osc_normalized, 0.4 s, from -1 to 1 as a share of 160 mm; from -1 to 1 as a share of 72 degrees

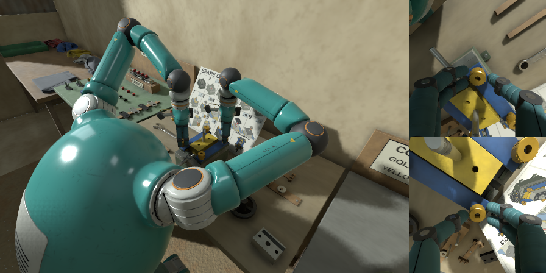R 431 -54 963, 1 0 -100, 80 59 0, 27, tips 0 -23 145, 12 21 146, -12 22 146. L 299 47 962, 0 0 -100, 61 79 0, 28, tips 0 23 146, 12 -22 147, -12 -22 147. Base. Camera -96 -437 1453, 58 54 -61, 69 -72 2

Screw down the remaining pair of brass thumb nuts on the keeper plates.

[0.002, 0.000, -0.025, -0.001, 0.004, 0.000, 0.72, 0.000, 0.027, 0.002, 0.000, -0.036, 0.001, 0.000, -0.038, 0.001, 0.000, 0.000, -0.013, 0.000, 0.000, 0.000, 0.75, 0.000, -0.041, 0.000, 0.000, 0.051, 0.000, 0.000, 0.043, 0.000, 0.000, 0.000, 0.000]
